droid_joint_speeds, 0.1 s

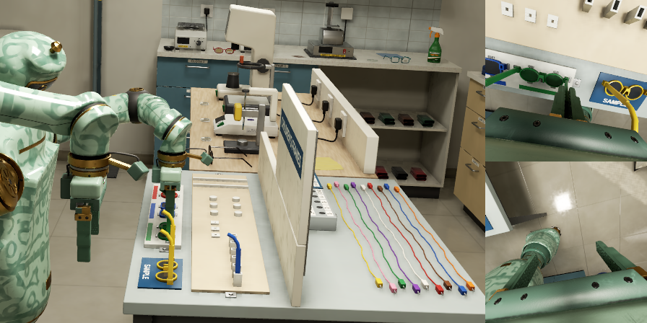R joints 34 139 -12 131 164 -91 45, 286 -379 228, 0 0 -100, 0 -100 0, 110. L joints 104 47 -90 123 131 -112 112, 412 182 80, 0 1 -100, -1 -100 -1, 7. Torso joints 288. Base. Camera 439 -1661 751, 7 96 -28, 100 -6 6

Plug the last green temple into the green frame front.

[0.01, 0.00, 0.00, 0.01, 0.00, 0.00, 0.00, 0.00, -0.04, 0.02, -0.01, 0.02, -0.05, 0.02, -0.02, 1.00, 0.000, 0.000, 0.000, 0.00]
